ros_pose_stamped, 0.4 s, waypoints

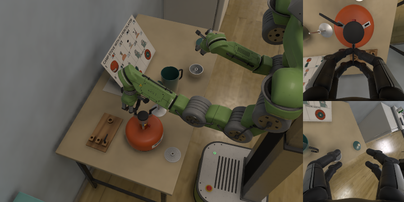R 354 -369 328, 26 -70 -67, -43 -70 57, 63, tips 18 -39 147, 18 40 147, -18 39 146, -18 -39 146. L 620 75 252, 4 -2 -100, 24 97 -1, 0, tips 19 6 146, 18 -8 146, -18 -7 146, -18 7 146. Base. Camera 305 745 1382, 17 -54 -83, -96 -27 -3
right_pose: {position: {x: 0.3542, y: -0.3687, z: 0.3276}, orientation: {x: 0.899, y: -0.159, z: 0.208, w: 0.351}}
right_gripper: {position: 0.0628}
right_thumb: {thumb_x: 0.0184, thumb_y: -0.0392, thumb_z: 0.1465}
right_index: {index_x: 0.0184, index_y: 0.0396, index_z: 0.1466}
right_middle: {middle_x: -0.0184, middle_y: 0.0395, middle_z: 0.1464}
right_ring: {ring_x: -0.0184, ring_y: -0.0395, ring_z: 0.1463}
left_pose: {position: {x: 0.6196, y: 0.0752, z: 0.2519}, orientation: {x: 0.121, y: 0.992, z: -0.009, w: 0.023}}
left_gripper: {position: 0.0000}
left_thumb: {thumb_x: 0.0185, thumb_y: 0.0056, thumb_z: 0.1459}
left_index: {index_x: 0.0184, index_y: -0.0075, index_z: 0.1462}
left_middle: {middle_x: -0.0184, middle_y: -0.0065, middle_z: 0.1459}
left_ring: {ring_x: -0.0184, ring_y: 0.0066, ring_z: 0.1459}
base: {forward: 0.0000, left: 0.0000, turn_left: 0.000}

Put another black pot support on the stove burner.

right_pose: {position: {x: 0.3536, y: -0.3683, z: 0.3279}, orientation: {x: 0.901, y: -0.156, z: 0.207, w: 0.349}}
right_gripper: {position: 0.0622}
right_thumb: {thumb_x: 0.0184, thumb_y: -0.0389, thumb_z: 0.1466}
right_index: {index_x: 0.0184, index_y: 0.0391, index_z: 0.1461}
right_middle: {middle_x: -0.0184, middle_y: 0.0403, middle_z: 0.1464}
left_pose: {position: {x: 0.6195, y: 0.0755, z: 0.2405}, orientation: {x: 0.120, y: 0.992, z: -0.008, w: 0.023}}
left_thumb: {thumb_x: 0.0185, thumb_y: -0.0195, thumb_z: 0.1299}
left_index: {index_x: 0.0184, index_y: 0.0313, index_z: 0.1180}
left_middle: {middle_x: -0.0184, middle_y: 0.0304, middle_z: 0.1190}
left_ring: {ring_x: -0.0184, ring_y: -0.0307, ring_z: 0.1181}
base: {forward: -0.0003, left: 0.0000, turn_left: 0.000}
